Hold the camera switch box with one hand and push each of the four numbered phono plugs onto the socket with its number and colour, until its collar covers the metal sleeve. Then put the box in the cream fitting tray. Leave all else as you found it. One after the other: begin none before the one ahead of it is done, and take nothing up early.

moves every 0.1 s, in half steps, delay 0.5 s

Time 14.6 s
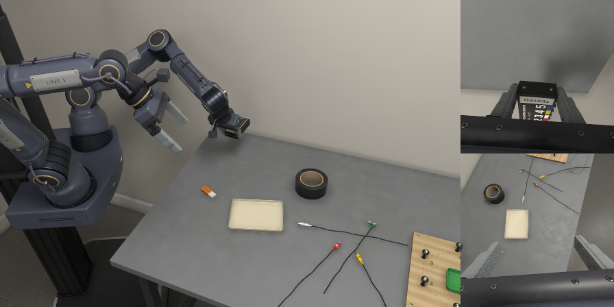C539 R460646449557582498496500400110e348601440 L489724556522589539412501548055e428647590

B495494500
B488484501
B480474502
B472465503
B466458503
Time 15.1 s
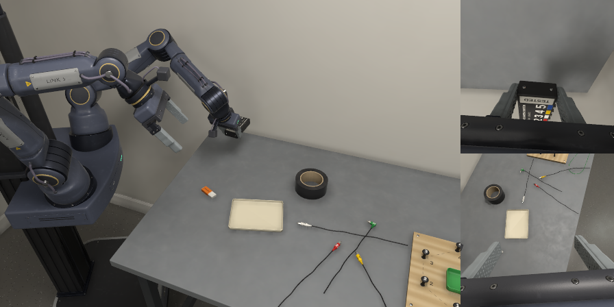C539 R460646449557582498496500400110e348601440 L489724556522589540412501548055e428646590

B463453503
B462451503
B462450504
B464454504
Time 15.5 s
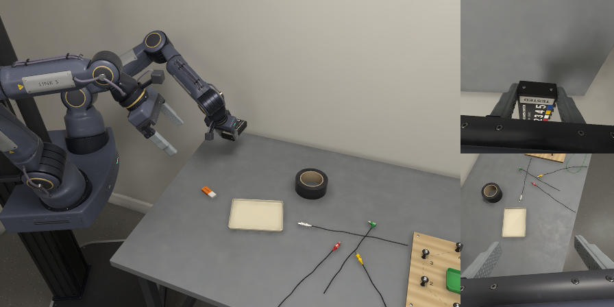C539 R456646444557582498496500400110e343601434 L484724551522589539412501548055e423646584

B468459503
B472465502
B480474501
B487484501
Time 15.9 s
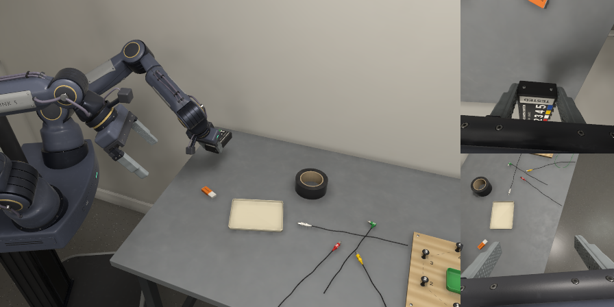C539 R441646424557582499497500400110e330601414 L469724531522589540412501547055e408646565

B495493501
B499493503
B501487508
B501477512
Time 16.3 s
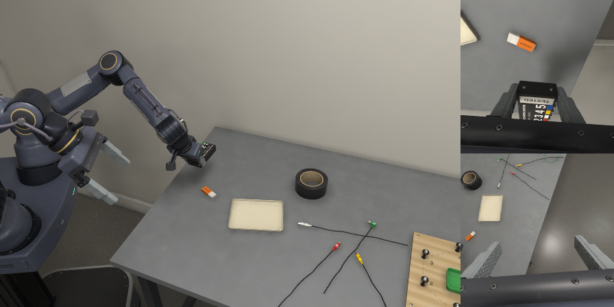C539 R428646406558582499498501400110e318601395 L455724514521589540411501546055e394647547

B501467517
B501458521
B502452525
B502446528
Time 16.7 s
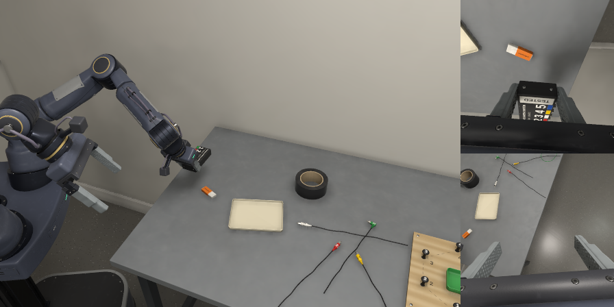C539 R426646402557582499498500400110e315601390 L452724510521589540411501546055e391647542

B503441530
B503435533
B503432535
B503432535
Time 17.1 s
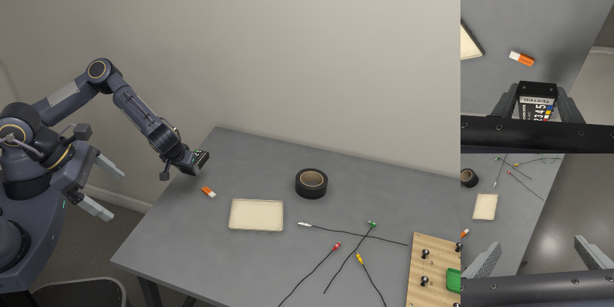C539 R430646395557582502503500400110e320601377 L451724503519589541409501541055e388646533

B503429536
B503429536
B503433534
B503437532
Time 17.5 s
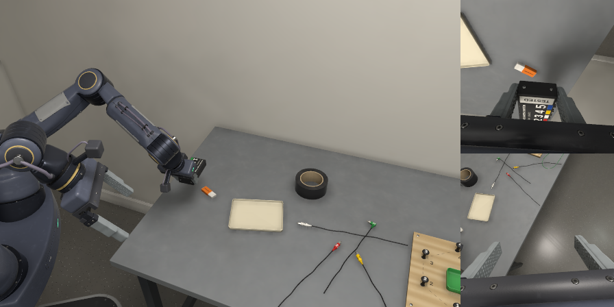C539 R440646382557582507513500401110e331601354 L450724492515589543405501533055e385646515

B503440531
B502444529
B501451525
B501459521
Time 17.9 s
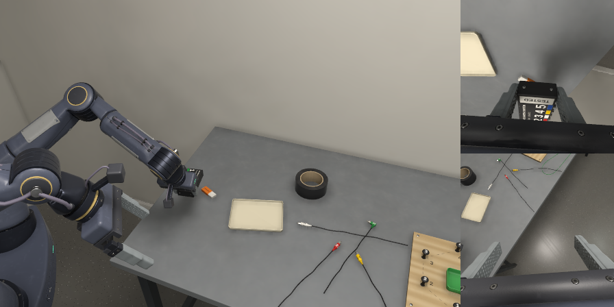C539 R452646366556582514523500403110e347601327 L451724477511589544403501522055e384646493

B501467517
B501476512
B500485508
B500493504
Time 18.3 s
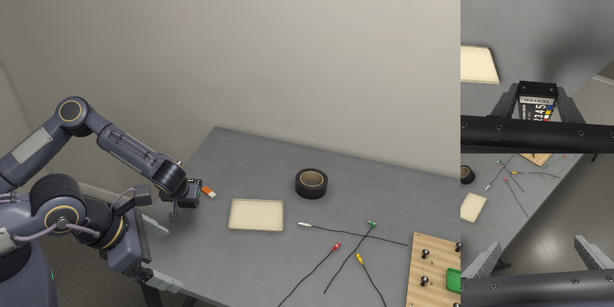C539 R465646354554582519532500405110e364601306 L453724464506589545401501513055e384646475

B503495504
B509488510
B515478517
B521470523
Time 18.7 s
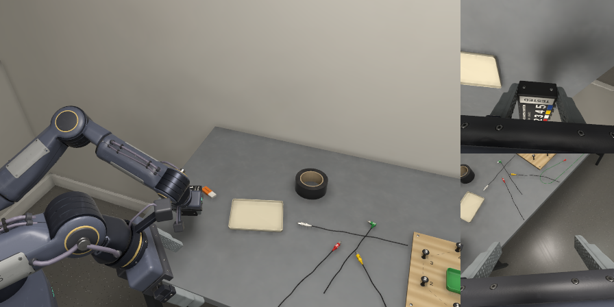C539 R472646348553582522537500407110e373601295 L455724457504589545400501508055e385646464

B526462530
B530457535
B535451540
B537448542
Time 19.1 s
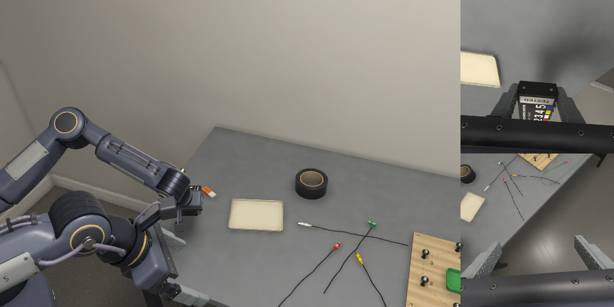C539 R474645349553582522539500408110e378601293 L455724458504589545400501506055e386646462

L499498498 B538445544
B539445544
B539446544
B535450540
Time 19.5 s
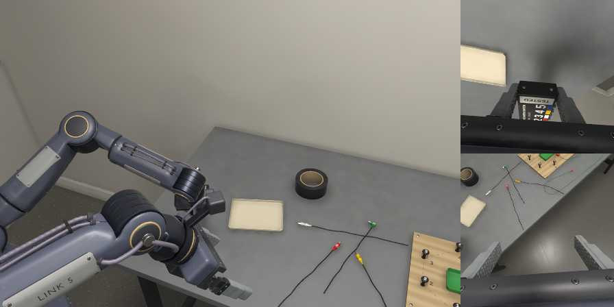C539 R492646352551582527547500412110e401601288 L463724458499589545400501497055e394647457

B533453538
B529458534
B524466527
B519473522
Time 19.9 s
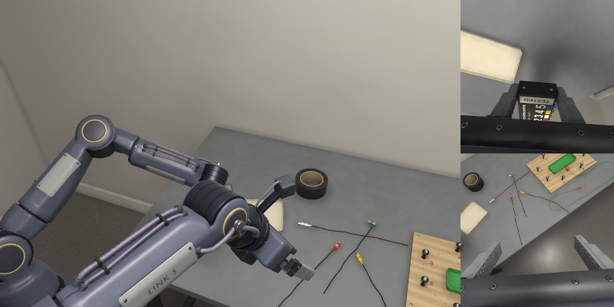C539 R518646359547582533558500418110e435601284 L475724461493589545401501484055e407646452

B512483514
B505491507
B504495503
B511492504
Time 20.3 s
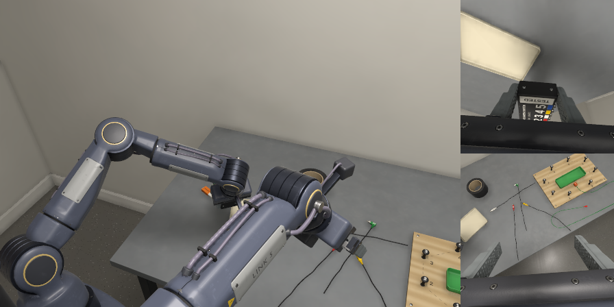C539 R539646368542582538567500425110e465601285 L485724465488589544404500473055e418646448

B522484508
B531476512
B539471515
B546466518
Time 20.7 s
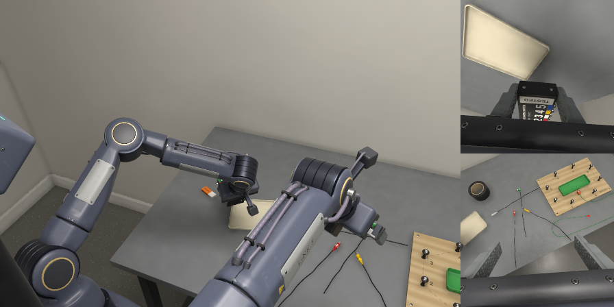C539 R547646373541582540570500429110e477601286 L489724467486589543405500469055e422646447

B549464519
B550462520
B550462520
B548464519
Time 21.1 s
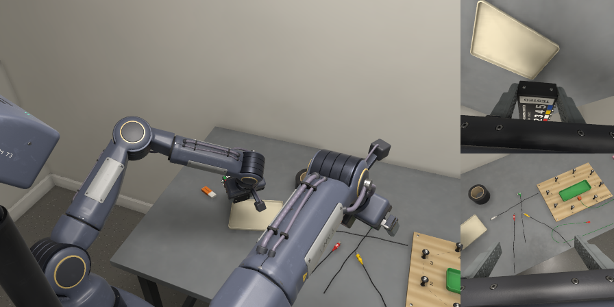C539 R556646379540582541572500430110e489601290 L496724471486589543406501467055e430647449

B544468517
B536473514
B527480511
B518487507
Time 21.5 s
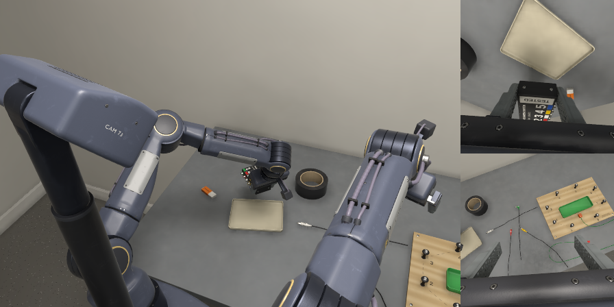C539 R579646392537582543575500434110e516601300 L513724481483589542408501461055e449647455

B508494503
hold
hold
hold
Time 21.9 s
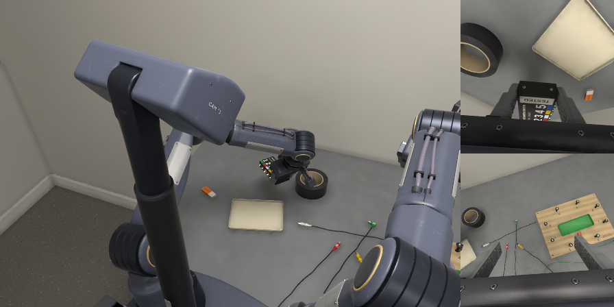C539 R599646406535582545579500438110e540601310 L529724491481589541410500457055e465646462

hold
hold
hold
hold
